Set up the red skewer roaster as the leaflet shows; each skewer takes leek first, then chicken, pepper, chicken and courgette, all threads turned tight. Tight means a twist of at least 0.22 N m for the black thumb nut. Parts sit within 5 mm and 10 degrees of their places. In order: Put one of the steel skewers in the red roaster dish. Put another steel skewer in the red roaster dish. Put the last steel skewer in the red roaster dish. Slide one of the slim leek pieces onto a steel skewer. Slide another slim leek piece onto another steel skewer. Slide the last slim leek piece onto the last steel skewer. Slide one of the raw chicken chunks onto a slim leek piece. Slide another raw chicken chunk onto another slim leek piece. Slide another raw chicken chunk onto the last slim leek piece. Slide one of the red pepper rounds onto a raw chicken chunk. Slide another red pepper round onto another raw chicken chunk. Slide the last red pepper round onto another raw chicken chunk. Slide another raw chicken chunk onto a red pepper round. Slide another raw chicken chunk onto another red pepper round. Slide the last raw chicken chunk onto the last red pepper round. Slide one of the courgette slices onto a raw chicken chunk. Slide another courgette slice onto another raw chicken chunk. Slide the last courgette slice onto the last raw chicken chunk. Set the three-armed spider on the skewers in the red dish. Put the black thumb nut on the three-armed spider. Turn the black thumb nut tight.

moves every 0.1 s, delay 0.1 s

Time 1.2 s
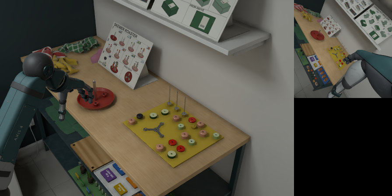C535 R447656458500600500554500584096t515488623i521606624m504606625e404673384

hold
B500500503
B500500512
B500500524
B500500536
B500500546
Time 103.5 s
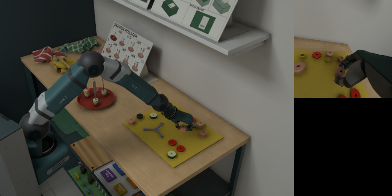C535 R545750552502595530600499494029t515524624i524568625m506568625e451645513

R458479528500492501500
R456485531500492501500
R455489532500491501500
R455489533500491500500
R454488533500490500500
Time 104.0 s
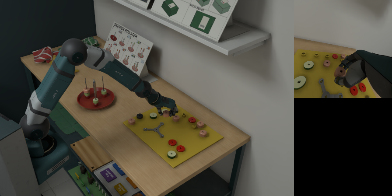C535 R523742567498596529600499509029t515524624i524568625m506568625e436635515

R454488534500490501500
R454488534500490501500
R453488534500489501500
R453488534500489501500
R453489534500489501500
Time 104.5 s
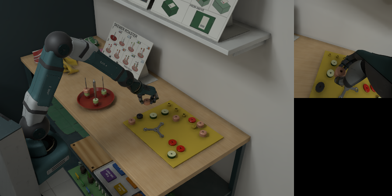C535 R499735583492596528596500528029t515524624i524568625m506568625e423629516

R453489534500489500500
R453488534500488500500
R453487534500488500500
R453488534500488501500
R452489534500488501500
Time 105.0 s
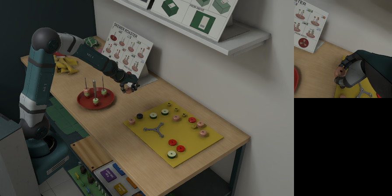C535 R478730597488596526589499545029t515524624i524568625m506568625e415627516

R453489535501488501500
R454489537501488501500
R457491540500488501500
R462494545500489501500
R467498549501490500500
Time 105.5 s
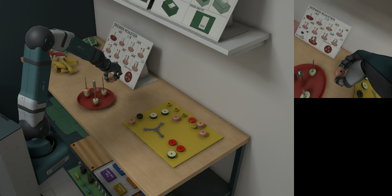C535 R454724618481596522576500564029t515524624i524568625m506568625e409626521

R471502549501491500500
R474505545500492500500
R481510534500494500500
R488514521
R494511509501499500500
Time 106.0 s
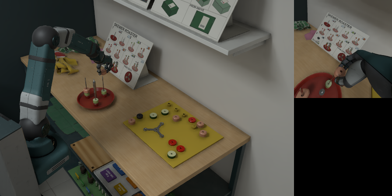C535 R443728637479596519568500574029t515524624i524568625m506568625e410632533

hold
R499500501
hold
hold
R500502500
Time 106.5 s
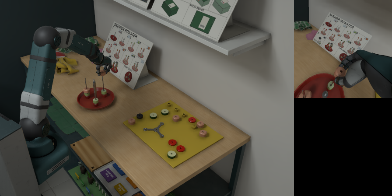C535 R443729638479596520568500574029t515524624i524568625m506568625e410633534

R500505499
R500509500
R500513500
R500522500
R500532500
